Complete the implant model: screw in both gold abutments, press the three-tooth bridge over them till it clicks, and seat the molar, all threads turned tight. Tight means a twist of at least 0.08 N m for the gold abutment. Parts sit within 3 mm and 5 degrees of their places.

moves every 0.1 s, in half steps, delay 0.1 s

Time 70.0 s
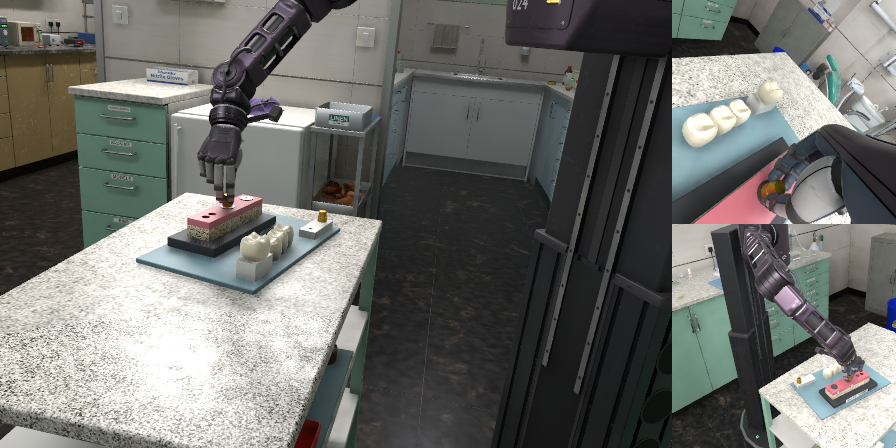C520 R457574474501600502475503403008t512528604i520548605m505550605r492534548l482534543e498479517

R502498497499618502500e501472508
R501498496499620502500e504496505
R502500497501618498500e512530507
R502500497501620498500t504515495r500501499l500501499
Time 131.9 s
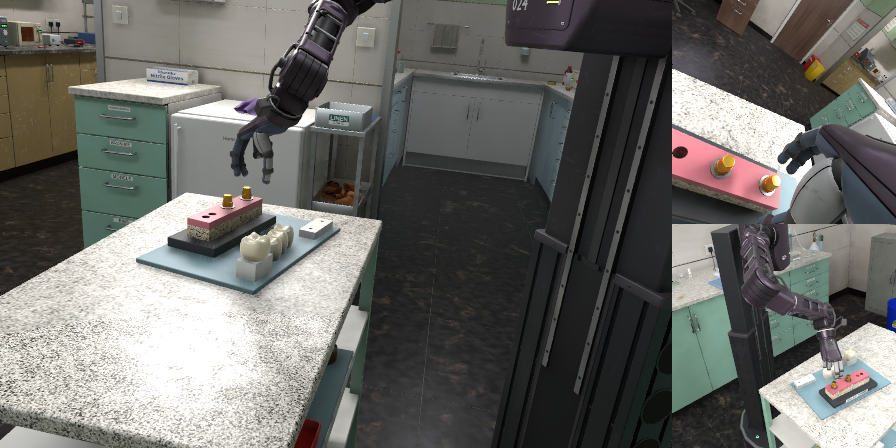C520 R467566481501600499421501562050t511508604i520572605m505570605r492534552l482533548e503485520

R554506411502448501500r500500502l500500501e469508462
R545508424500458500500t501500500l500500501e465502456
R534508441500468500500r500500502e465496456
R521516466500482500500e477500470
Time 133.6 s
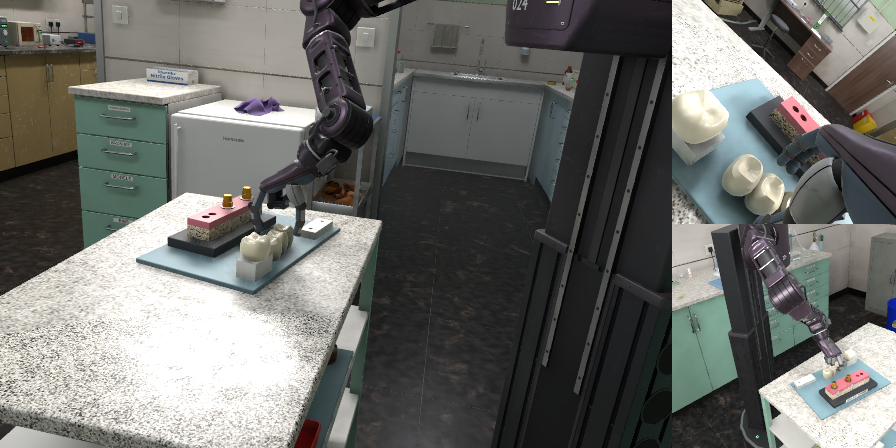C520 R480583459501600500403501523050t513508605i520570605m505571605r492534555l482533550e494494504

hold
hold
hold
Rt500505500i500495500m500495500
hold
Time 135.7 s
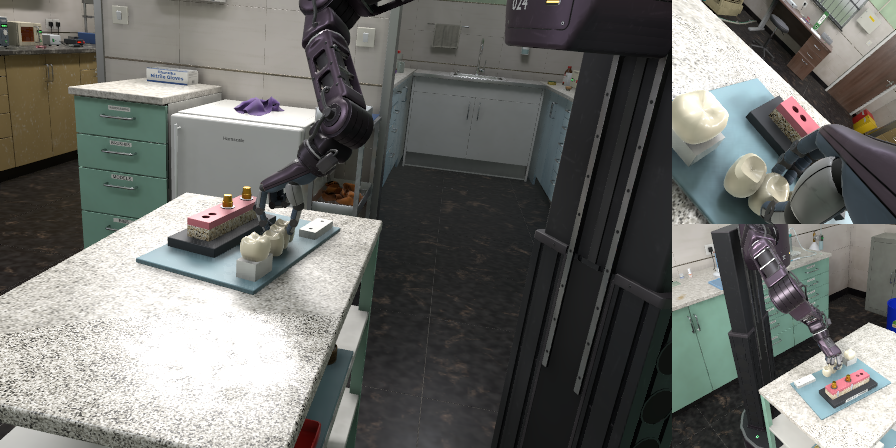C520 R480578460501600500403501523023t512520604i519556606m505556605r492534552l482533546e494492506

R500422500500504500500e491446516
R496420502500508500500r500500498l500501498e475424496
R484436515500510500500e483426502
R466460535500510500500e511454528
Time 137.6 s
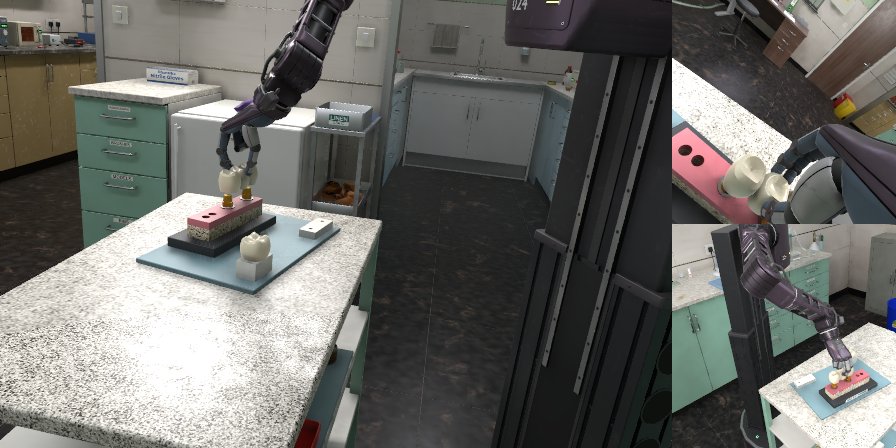C520 R460564481500600500407500538023t512521604i520555605m505556605r491536547l482535543e501477521

hold
R500504500499506502500
R500508500500510503500t504523493
R500512500
R501514498
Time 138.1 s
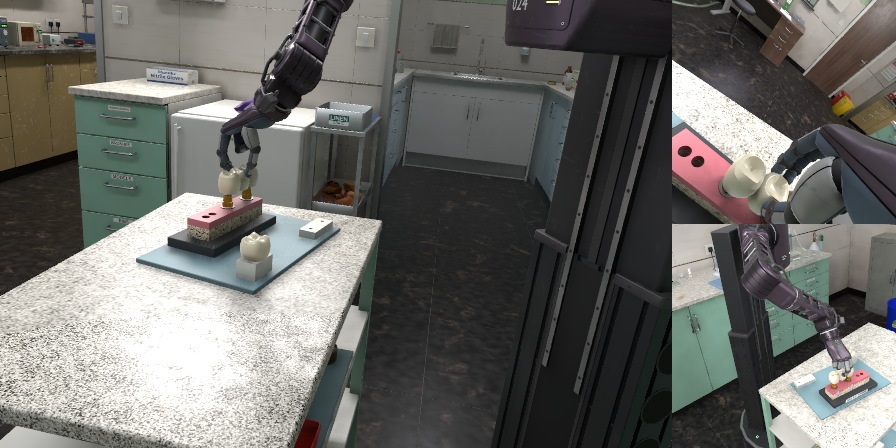C520 R460565481499600500409499541023t513520604i520555605m505556605r491536547l482535543e500478520

R501514498
R501514498
R501512498
R501512498
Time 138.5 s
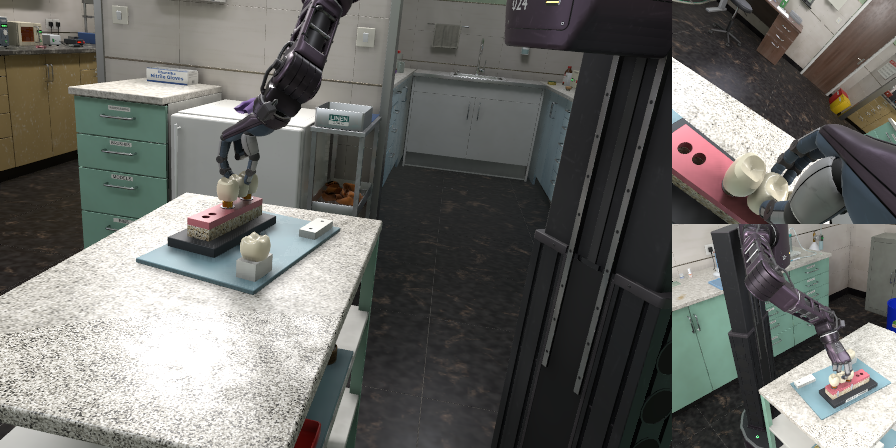C520 R460568481499600500409499541023t514520605i520555605m505556605r491536547l482535543e500479519

R501510498
R503512500
hold
hold
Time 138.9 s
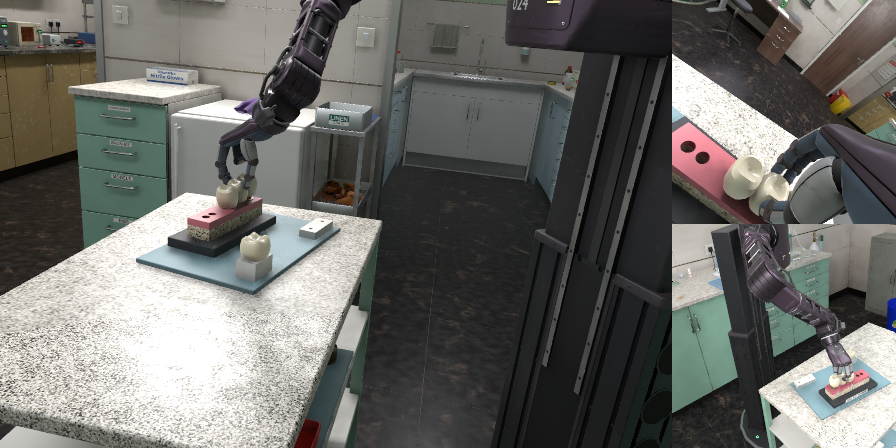C520 R460570481499600501409499542023t513521605i520555605m505556605r491536547l482535543e499481518

hold
R502504497t503527490i498486495m499486494
R502506497t505539481i497480492m499480490
R502508497t506541479i497479491m499479489
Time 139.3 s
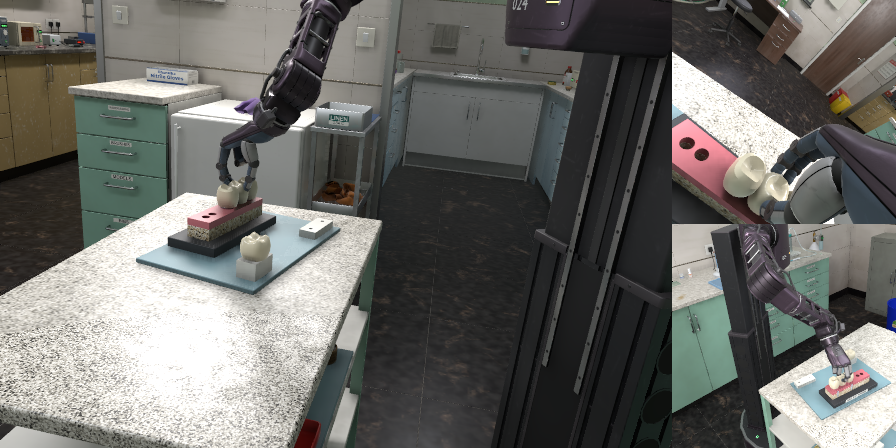C520 R460570481499600500409499542022t513521604i520555605m505556605r491536547l482535543e499481518

R501510498t506542478i496477491m499477488
R502516497
R502520497
R502522494t504542477i493479491m497478489
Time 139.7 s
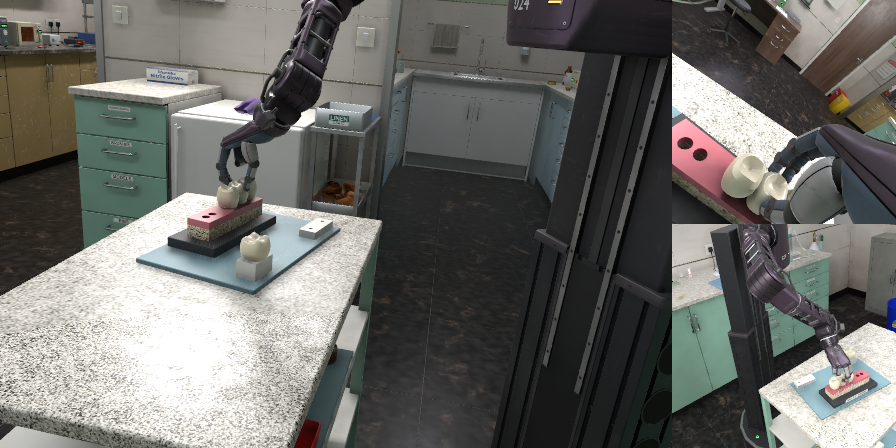C520 R460570482498600501409498542022t514521605i524554605m507556605r491536547l482535543e499481518

R502526494
R502526497500500497500
hold
R502518504
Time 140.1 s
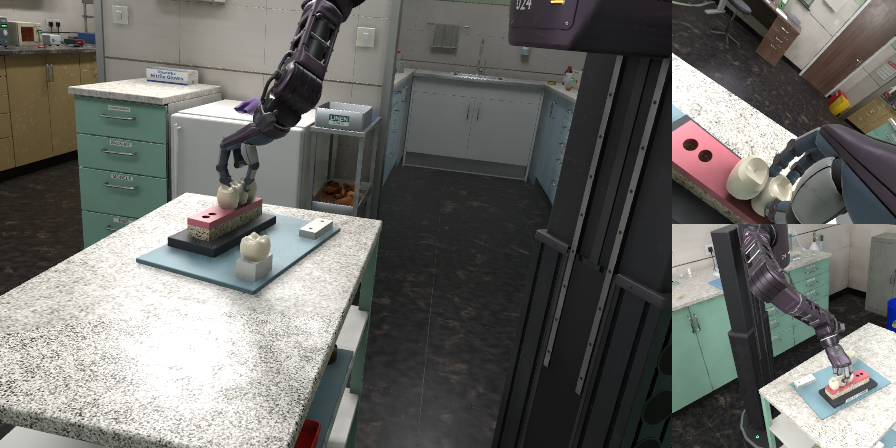C520 R459571480498600500409498542019t510522604i523550604m502557605r491536547l482535543e499482517

R502510504
R503504502
R503498502
R503498502
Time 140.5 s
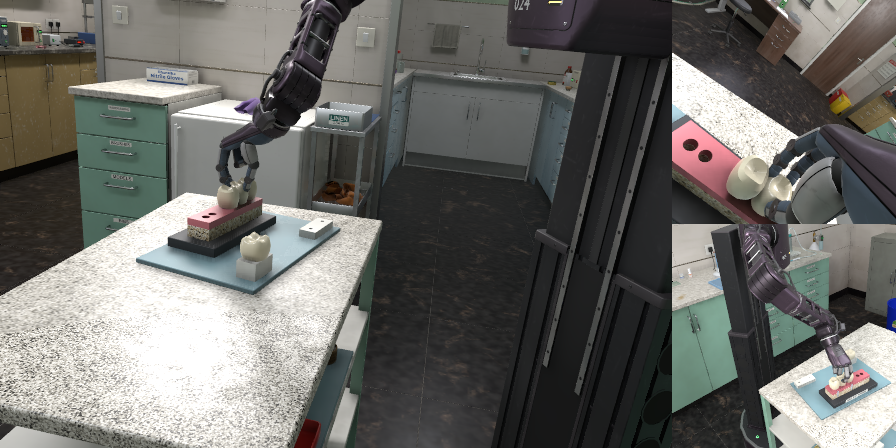C520 R459571480499600500409499542019t510523604i524550604m502557605r491536547l482535543e499481518

hold
hold
R503498502t504522493i496491497m502487496
Rt500499500i500499500m500499500
R503494502t500498500i500502500m500502500
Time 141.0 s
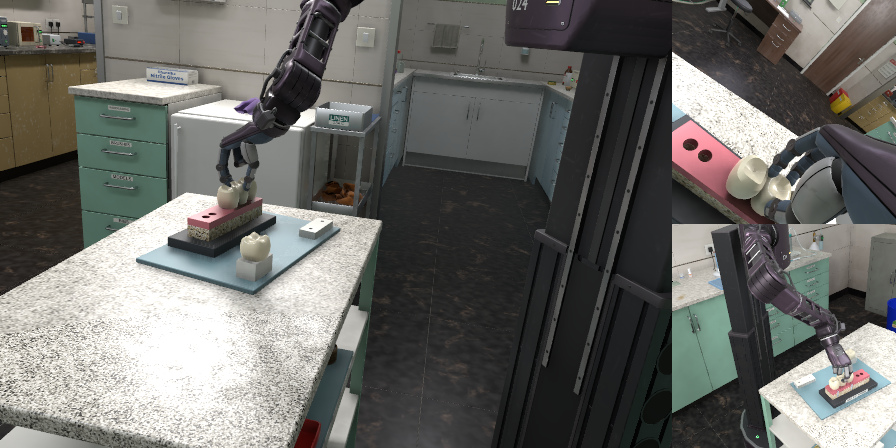C520 R459570481499600500409499542020t510521604i524551605m502557606r491536547l482535543e499481518

R503490502t500496500i501504500m499504500
R504476498t500491500i500512500m500510500r500500501l500500501
R504462491500494500500t502483500i499523500m501517500r500497503l500500503
R510460470500474500500t502487500i497518500m503511499r500499505l500499503
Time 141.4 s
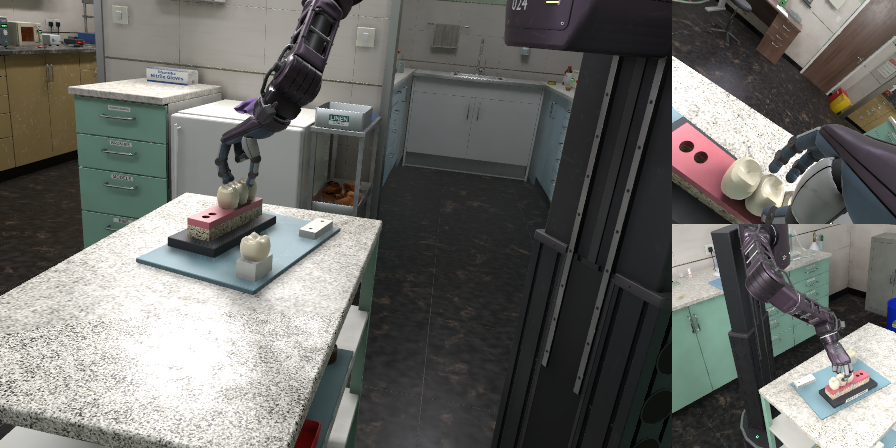C520 R460566481499600500409499541041t510512604i524564605m502568606r491535548l481535544e501479520

R517468448500450500500t502493500i496509500r500499503l501497503
R525482424500420500500r500500502l501498503
R531496406501400498500m501500500r500500502l501499503
R534504398501390498500i499500500e495504494
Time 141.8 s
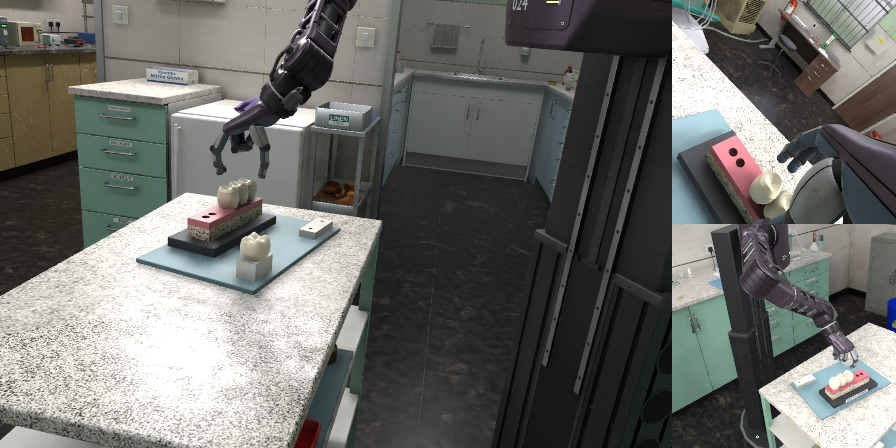C520 R464562467500600500400500492056t512505604i521573605m505573605r491534552l482533548e501477521

R535504394500384500500r500500502e486502485
R535504394498384499500r500500502l500500501e473498470
R534504398498388499500e459488454
R530504410498410499500e455488444
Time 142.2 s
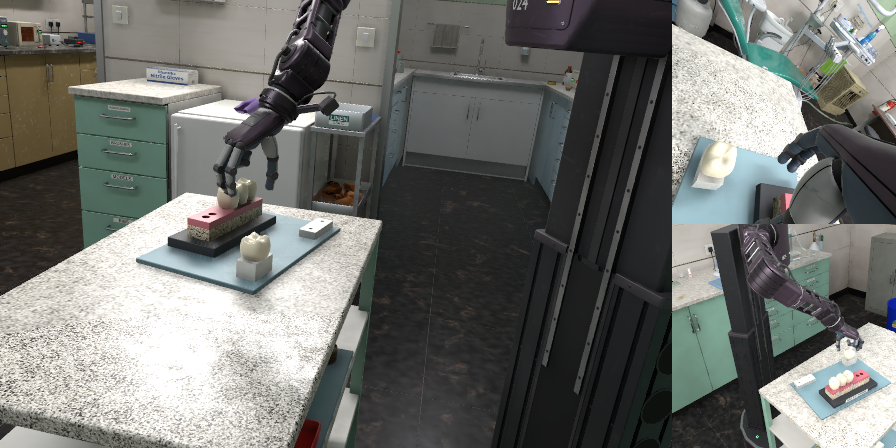C520 R471563446500600501437501423056t512505604i520573605m505573605r491534555l482533550e496477515

R522502427500436500500r500500501e458484443
R515508454500464500500
R508512476
R506510492
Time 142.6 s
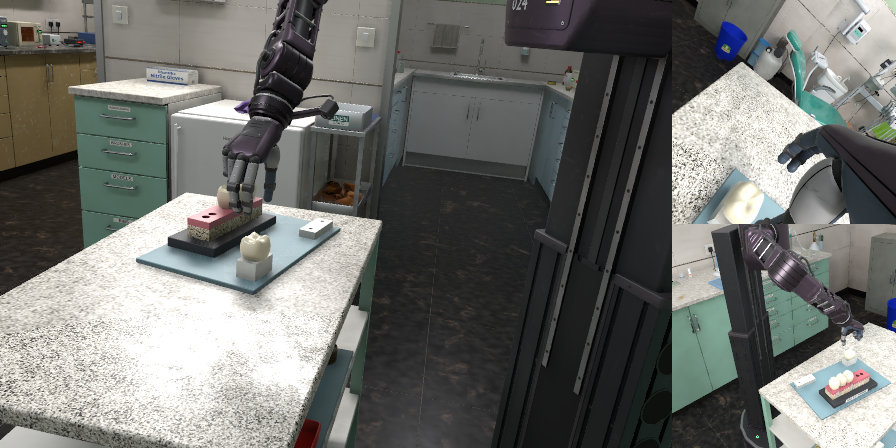C520 R474565435500600501463500407056t512505604i520573605m505573605r491534555l482533550e490476506

hold
hold
hold
R502500501500504500500
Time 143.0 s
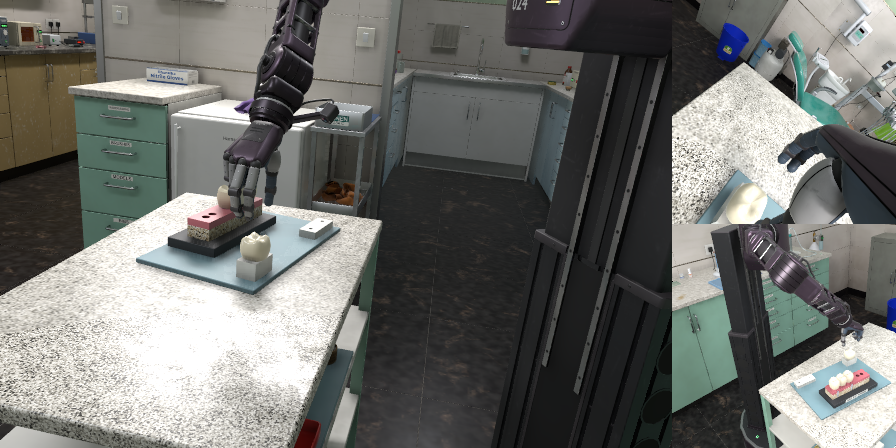C520 R474565435500600500463500407056t512505604i520573605m505573605r491534555l482533550e490477506

R501500506500510500500
hold
hold
hold
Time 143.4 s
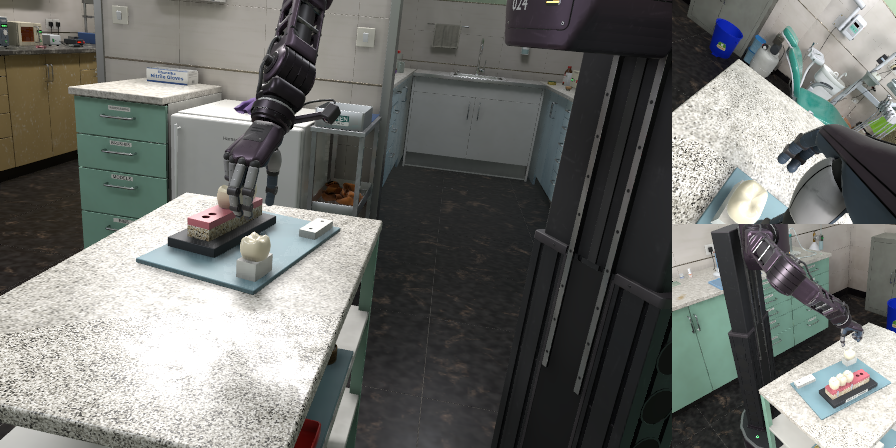C520 R474565436500600500459500409056t512505604i520573605m505573605r491534555l482533550e491478507

hold
R502508497500534500500
R502514497500570500500e527564518
R502516501500594500500e523572502
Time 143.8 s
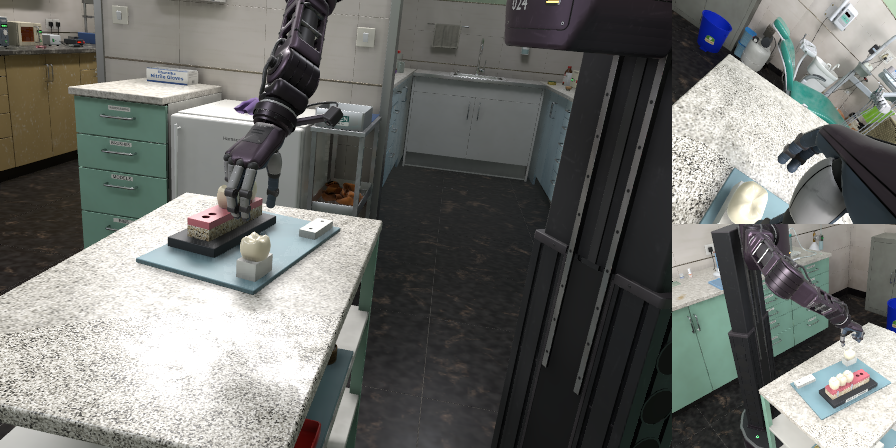C520 R474566436501600501446501416056t512505604i520573605m505573605r491534555l482533550e492480508

R501514498499600502500e511568478
R502516497502606501500e503568462
R501514496502600501500e498562449
R502510497502576501500e496546455
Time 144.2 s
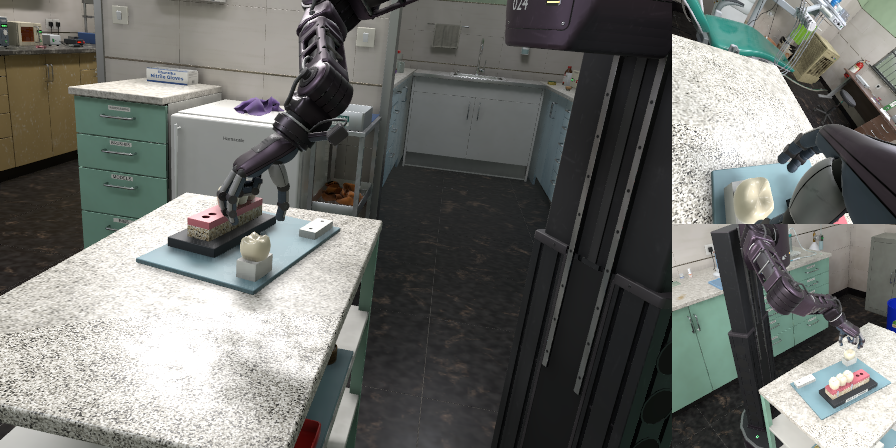C520 R474570436501600500402501479056t512505604i520573605m505573605r491534555l482533550e495497503

R502508497500552500500e489520462
R506506495500536500500e458468443
R502504497500532500500e438430419
R498502499502532501500e443426412
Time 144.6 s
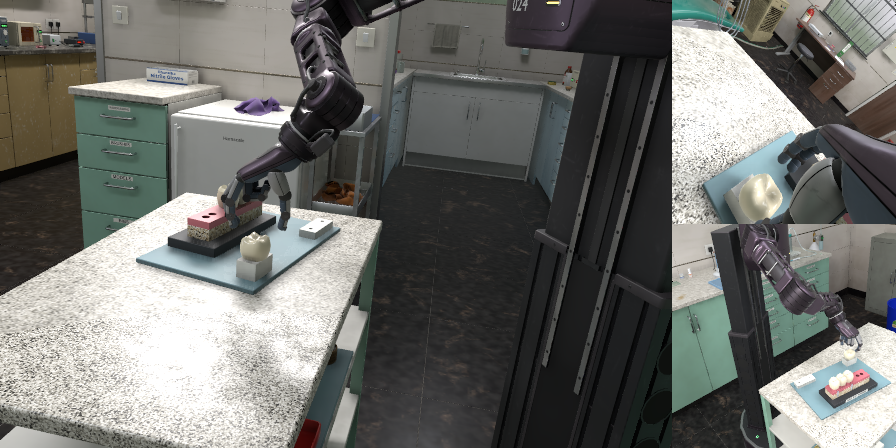C520 R475571435501600499401501510056t512505604i520573605m505573605r491534555l482533550e488493491

R497504500503532500500e461444421
R502510501503538500500e473462425
R502518501500546500500e483480425
R503526500500538500500e493498442
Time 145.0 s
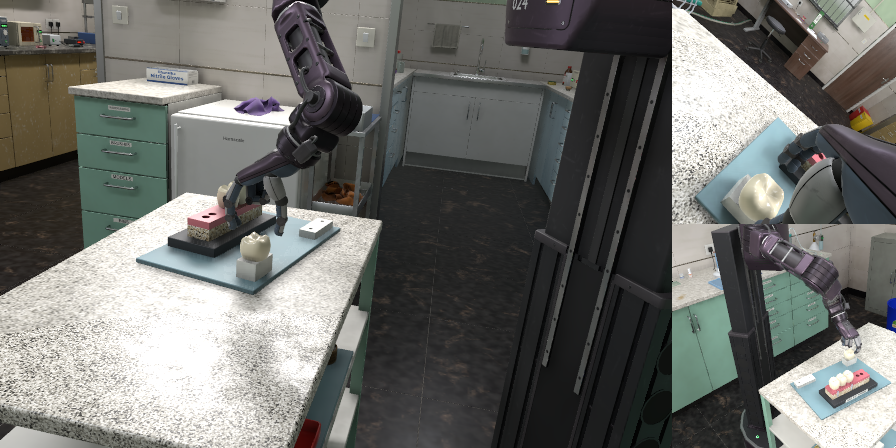C520 R474573436500600500405501532056t512505604i520573605m505573605r491534555l482533550e482486479

R501530498
R501522498
R503510500
hold
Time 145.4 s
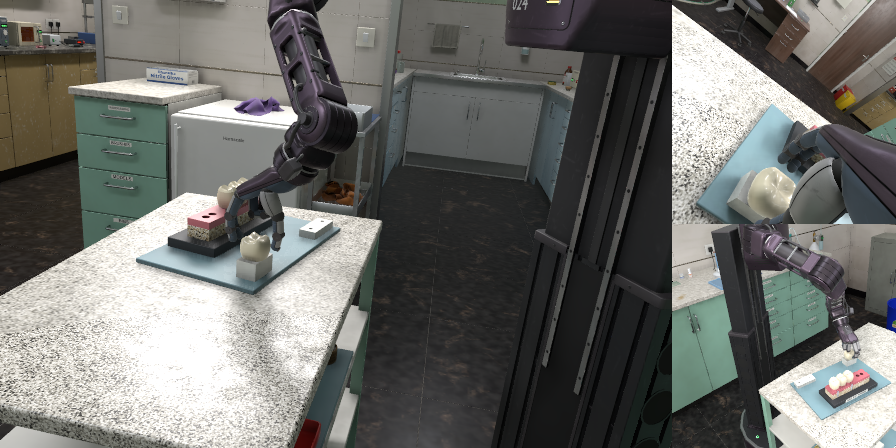C520 R474578436501600500410501544056t512505604i520573605m505573605r491534555l482533550e482487471

hold
Rt500502500i500498500m500499500
Rt500506500i500495500m500495500
Ri500495500
Rt500505500i500495500m500495500
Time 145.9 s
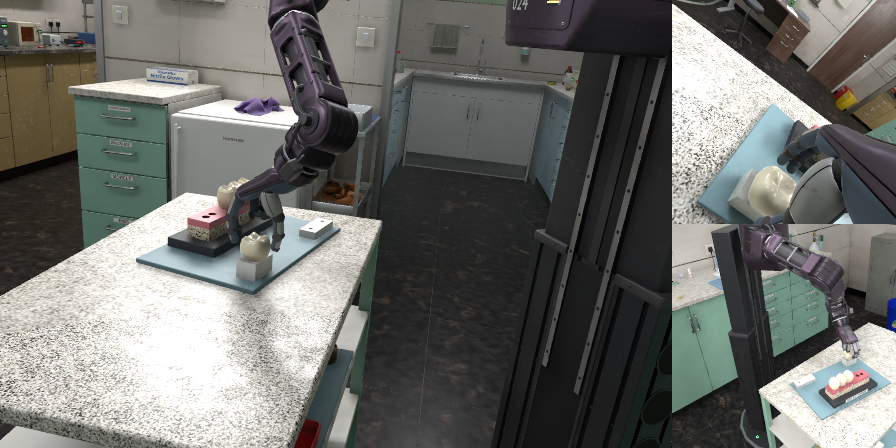C520 R474578436501600500410501544049t512508604i520570605m505570605r491534555l482533550e482487471

Rt500505500i500495500m500495500
Ri500495500m500495500
Rt500504500i500495500m500495500
Rt500504500i500495500m500495500
